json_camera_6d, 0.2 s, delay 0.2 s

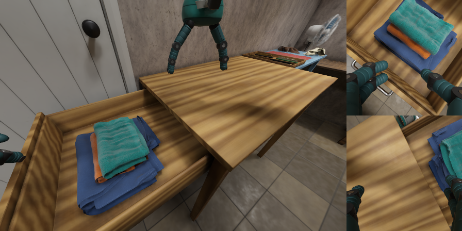R 66 -134 312, 2 84 54, -99 9 -10, 126, tips 0 -75 145, 12 74 146, -12 74 146. L -298 58 197, 14 46 88, 93 25 -28, 53, tips 0 35 145, 12 -34 147, -12 -35 147. Base. Head -43 40. Camera 1051, 0 -76 -64
{"right": {"position": [0.066, -0.134, 0.312], "rotation": [0.132, 0.530, -0.838, -0.991, 0.086, -0.101], "gripper": 0.126, "thumb": [0.000, -0.075, 0.145], "index": [0.012, 0.074, 0.146], "middle": [-0.012, 0.074, 0.146]}, "left": {"position": [-0.298, 0.058, 0.197], "rotation": [0.347, -0.854, 0.387, 0.927, 0.249, -0.282], "gripper": 0.053, "thumb": [0.000, 0.035, 0.145], "index": [0.012, -0.034, 0.147], "middle": [-0.012, -0.035, 0.147]}, "base": [0.000, 0.000, 0.000], "head": [-0.749, 0.700]}

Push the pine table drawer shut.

{"right": {"position": [0.066, -0.134, 0.312], "rotation": [0.132, 0.530, -0.838, -0.991, 0.087, -0.101], "gripper": 0.126, "thumb": [0.000, -0.076, 0.145], "index": [0.012, 0.074, 0.146], "middle": [-0.012, 0.073, 0.146]}, "left": {"position": [-0.316, 0.076, 0.177], "rotation": [0.283, -0.870, 0.404, 0.952, 0.204, -0.229], "gripper": 0.053, "thumb": [0.000, 0.036, 0.146], "index": [0.012, -0.035, 0.146], "middle": [-0.012, -0.035, 0.147]}, "base": [0.000, 0.000, -0.066], "head": [-0.749, 0.700]}
